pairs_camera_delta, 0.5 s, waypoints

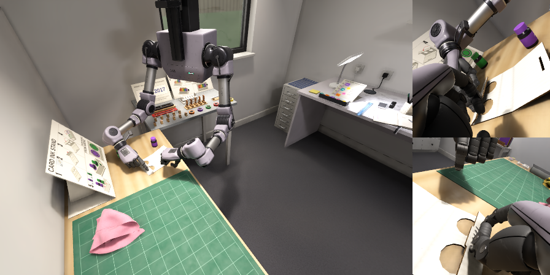R -360 154 1015, 27 74 62, 65 34 -69, 0, tips 33 78 94, 26 109 122, 5 40 64, -11 38 58, -27 36 55. L -197 137 958, -30 74 60, 89 44 -9, 11, tips 15 -28 109, 22 -64 109, 5 -44 74, -11 -40 66, -27 -38 59. Base. Camera 731, -3 -80 -60

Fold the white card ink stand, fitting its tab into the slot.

R: position x=+0 y=+2 z=+4 rotation rx=+0.7 ry=-0.6 rz=+0.4 thumb thumb_x=+0 thumb_y=+0 thumb_z=+0 index index_x=-1 index_y=-7 index_z=+2 middle middle_x=+0 middle_y=+0 middle_z=-1 ring ring_x=+0 ring_y=+0 ring_z=+0 little little_x=+0 little_y=+0 little_z=+1 | L: position x=+7 y=-3 z=+0 rotation rx=+3.2 ry=+0.5 rz=+0.0 thumb thumb_x=+0 thumb_y=+1 thumb_z=+0 index index_x=+0 index_y=-1 index_z=+0 middle middle_x=+0 middle_y=+1 middle_z=+0 ring ring_x=+0 ring_y=+0 ring_z=+0 little little_x=+0 little_y=+0 little_z=+0 | base forward=+0 left=+0 turn_left=+0.0
